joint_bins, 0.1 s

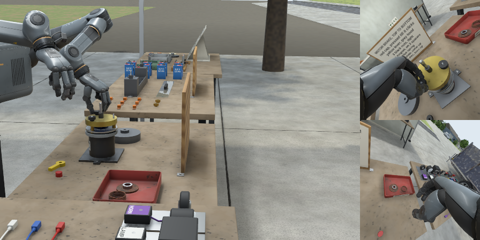R joints 127 84 -116 117 81 -67 79, 604 -264 293, 1 1 -100, 93 -37 0, 33, tips 17 22 123, 26 71 124, 6 71 124, -13 40 67. L joints 108 56 -100 129 65 -78 116, 515 33 164, 0 0 -100, -97 -26 0, 14, tips 23 -31 123, 25 -65 125, 6 -59 124, -13 -42 57. Torso joints 543. Base. Camera 1489 -1343 591, -40 87 -27, 91 42 1

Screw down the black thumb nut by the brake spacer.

128 128 128 128 128 128 128 87 128 128 128 128 128 128 128 128 128 128 128 128 128 128 128 128 128 128 128 43 128 128 128 128 127 128 128 128 128 128 128 128 128 128 128 128
